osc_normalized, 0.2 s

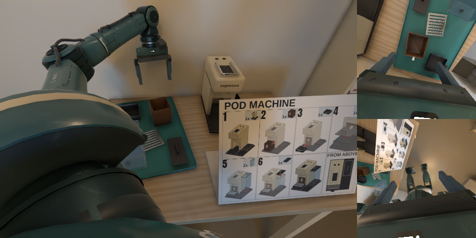R 411 -64 552, 0 0 -100, 0 -100 0, 110. L 394 585 192, -6 -17 -98, -94 34 0, 105. Base. Head 50 41. Camera 83 65 508, 48 58 -66, 77 -64 0

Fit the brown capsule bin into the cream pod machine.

[0.000, 0.000, 0.000, 0.000, 0.000, 0.000, -1.00, 0.031, 0.072, -0.129, 0.012, -0.009, 0.012, -0.18, 0.000, 0.000, 0.000, 0.000, 0.000]
